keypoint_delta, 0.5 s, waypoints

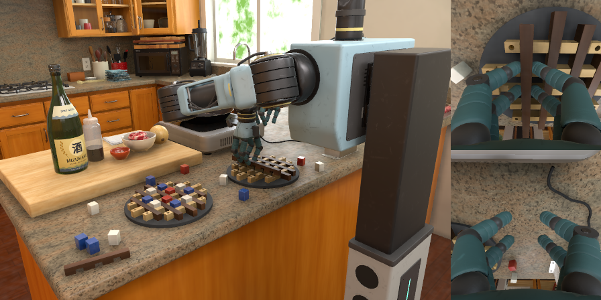R 155 350 1392, 0 100 0, 74 0 67, 34, tips 19 -25 131, 19 25 131, -19 25 131, -19 -25 131. L 63 417 1130, 0 100 0, 74 0 67, 8, tips 19 13 130, 19 -12 130, -19 -12 131, -19 13 130. Base. Camera 469, -1 32 95, 100 2 0

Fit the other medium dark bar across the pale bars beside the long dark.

R500500500496500497503500503t500500500i500500500m500499499r500500500 L499514500494501494506501505t500488495i500519490m500519490r500481491 B500500500
